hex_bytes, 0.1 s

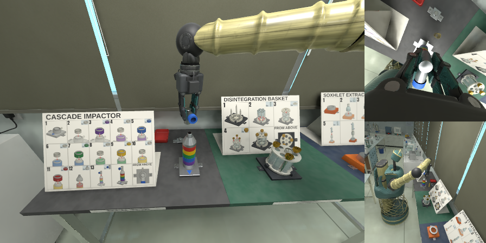R 22 210 422, -1 100 1, 96 1 28, 25. Base. Camera 471, 0 51 86, 100 0 0

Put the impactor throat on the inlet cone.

76B8017F88077F98D2DC1800800800
